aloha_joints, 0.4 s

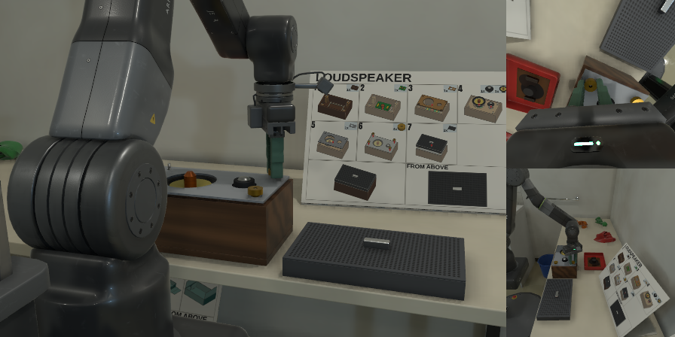R joints -2 33 92 0 54 63, 521 -51 124, 0 0 -100, -88 -48 0, 22. Torso joints 411. Base. Camera -392 -328 381, 91 32 -26, 32 -95 -1
[-0.030, 0.582, 1.612, 0.001, 0.943, 1.096, 0.20, 0.411, 0.000, 0.000, 0.000]

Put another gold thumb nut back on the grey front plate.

[-0.029, 0.584, 1.616, -0.001, 0.939, 1.922, 0.00, 0.411, 0.000, 0.000, 0.000]
